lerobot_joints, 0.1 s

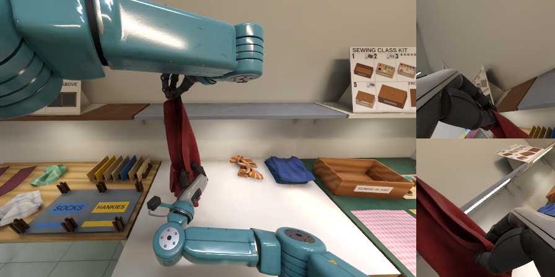R joints 62 -3 -85 91 134 103 -16, 551 70 1057, 92 40 2, 39 -90 18, 2, tips 17 39 124, 20 55 125, 5 55 125. L joints 143 -5 -113 71 67 -115 102, 569 100 1300, 40 51 -76, -45 -61 -65, 0, tips 16 -41 125, 22 -53 126, 4 -46 125. Torso joints 283. Base. Head 0 28. Camera 169 0 1367, 89 0 -46, 0 -100 0
{"right_j1.pos": 61.6, "right_j2.pos": -3.3, "right_j3.pos": -85.0, "right_j4.pos": 91.3, "right_j5.pos": 134.3, "right_j6.pos": 102.7, "right_j7.pos": -15.9, "right_grip.pos": 2, "right_thumb_x.pos": 16.5, "right_thumb_y.pos": 38.8, "right_thumb_z.pos": 123.8, "right_index_x.pos": 19.9, "right_index_y.pos": 55.5, "right_index_z.pos": 125.4, "right_middle_x.pos": 5.3, "right_middle_y.pos": 55.1, "right_middle_z.pos": 125.4, "left_j1.pos": 143.2, "left_j2.pos": -5.2, "left_j3.pos": -113.3, "left_j4.pos": 70.6, "left_j5.pos": 67.3, "left_j6.pos": -114.5, "left_j7.pos": 102.1, "left_grip.pos": 0, "left_thumb_x.pos": 16.1, "left_thumb_y.pos": -41.4, "left_thumb_z.pos": 125.1, "left_index_x.pos": 21.8, "left_index_y.pos": -52.7, "left_index_z.pos": 126.2, "left_middle_x.pos": 3.6, "left_middle_y.pos": -45.9, "left_middle_z.pos": 124.7, "t1.pos": 282.7, "forward.pos": 0.0, "left.pos": 0.0, "turn_left.pos": 0.0, "pan.pos": 0.0, "tilt.pos": 27.5}

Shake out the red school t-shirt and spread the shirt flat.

{"right_j1.pos": 61.7, "right_j2.pos": 2.9, "right_j3.pos": -86.5, "right_j4.pos": 96.9, "right_j5.pos": 131.3, "right_j6.pos": 97.0, "right_j7.pos": -19.5, "right_grip.pos": 0, "right_thumb_x.pos": 18.5, "right_thumb_y.pos": 67.6, "right_thumb_z.pos": 110.4, "right_index_x.pos": 19.6, "right_index_y.pos": 34.4, "right_index_z.pos": 115.4, "right_middle_x.pos": 5.1, "right_middle_y.pos": 44.2, "right_middle_z.pos": 119.6, "left_j1.pos": 142.6, "left_j2.pos": -3.0, "left_j3.pos": -111.4, "left_j4.pos": 74.4, "left_j5.pos": 65.3, "left_j6.pos": -115.0, "left_j7.pos": 102.7, "left_grip.pos": 0, "left_thumb_x.pos": 18.5, "left_thumb_y.pos": -74.3, "left_thumb_z.pos": 108.8, "left_index_x.pos": 18.8, "left_index_y.pos": -30.0, "left_index_z.pos": 115.2, "left_middle_x.pos": 4.7, "left_middle_y.pos": -35.8, "left_middle_z.pos": 119.1, "t1.pos": 283.7, "forward.pos": 0.0, "left.pos": 0.0, "turn_left.pos": 0.0, "pan.pos": 0.0, "tilt.pos": 27.5}
